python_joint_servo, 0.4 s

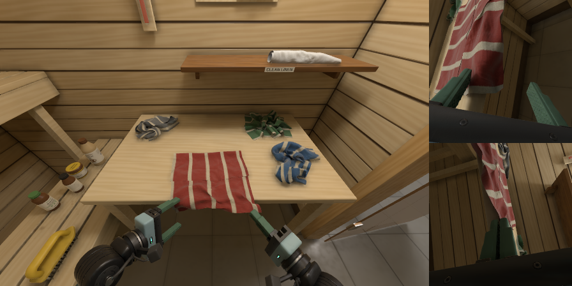R joints 1 23 -16 134 -147 13 -112, 393 -124 805, 84 54 -7, 7 2 100, 2. L joints 9 15 -10 137 -148 51 -93, 410 126 773, 71 -55 -44, -52 0 -85, 85. Torso joints 356. Base. Head 0 42. Camera 215 0 1263, 74 0 -67, 0 -100 0
right.servo_j([0.010, 0.394, -0.286, 2.342, -2.560, 0.230, -1.947])
right.gripper.move(0.002)
left.servo_j([0.157, 0.260, -0.179, 2.388, -2.585, 0.894, -1.628])
left.gripper.move(0.085)
torso.move(0.356)
base.move(0.000, 0.000, 0.000)
head.move(-0.002, 0.732)

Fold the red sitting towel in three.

right.servo_j([0.010, 0.395, -0.286, 2.342, -2.560, 0.229, -1.948])
right.gripper.move(0.000)
left.servo_j([0.118, 0.273, -0.189, 2.369, -2.588, 0.755, -1.699])
left.gripper.move(0.084)
head.move(-0.004, 0.732)
